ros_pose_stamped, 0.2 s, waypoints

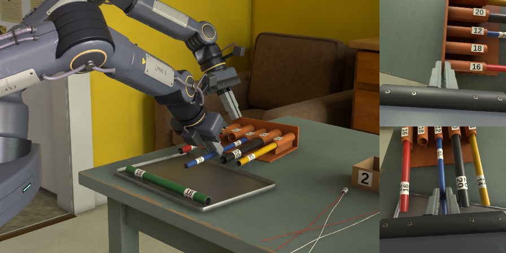R 503 336 819, 27 62 -74, 92 -40 0, 11. L 513 581 840, 45 -20 -87, -40 -92 0, 5. Camera 737 -1012 1236, -20 94 -26, 98 21 0
right_pose: {position: {x: 0.5027, y: 0.3361, z: 0.8190}, orientation: {x: -0.780, y: -0.511, z: -0.303, w: 0.197}}
right_gripper: {position: 0.0114}
left_pose: {position: {x: 0.5135, y: 0.5812, z: 0.8398}, orientation: {x: 0.947, y: -0.197, z: 0.250, w: 0.051}}
left_gripper: {position: 0.0046}

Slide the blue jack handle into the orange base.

right_pose: {position: {x: 0.5033, y: 0.3380, z: 0.8189}, orientation: {x: -0.780, y: -0.511, z: -0.303, w: 0.197}}
right_gripper: {position: 0.0005}
left_pose: {position: {x: 0.5135, y: 0.5799, z: 0.8376}, orientation: {x: 0.946, y: -0.198, z: 0.249, w: 0.052}}
left_gripper: {position: 0.0005}
